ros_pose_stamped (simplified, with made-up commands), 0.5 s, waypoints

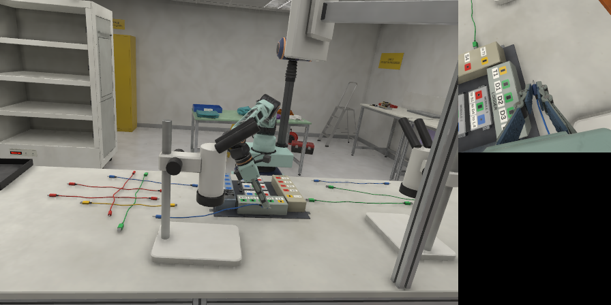R 652 -121 90, 5 49 -87, 100 -8 1, 12. Base. Camera 1641 -389 606, -95 11 -31, 9 99 8
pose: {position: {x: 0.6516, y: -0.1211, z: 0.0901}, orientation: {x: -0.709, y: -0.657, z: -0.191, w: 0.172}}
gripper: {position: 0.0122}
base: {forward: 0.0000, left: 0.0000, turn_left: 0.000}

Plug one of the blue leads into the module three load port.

pose: {position: {x: 0.5863, y: -0.1206, z: 0.1368}, orientation: {x: -0.713, y: -0.699, z: 0.040, w: -0.036}}
gripper: {position: 0.0004}
base: {forward: -0.0001, left: 0.0000, turn_left: 0.000}
